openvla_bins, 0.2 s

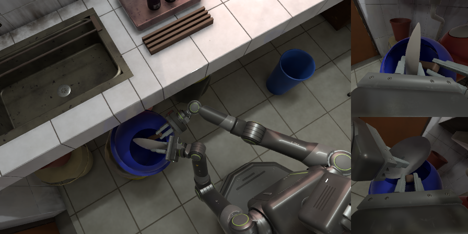R -74 83 1137, -78 61 10, -61 -73 -31, 21. L -99 140 1114, -94 -6 33, 18 -92 34, 21. Camera 1623, 0 -28 -96

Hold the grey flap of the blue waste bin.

128 128 128 127 127 127 88 128 128 128 128 128 128 35
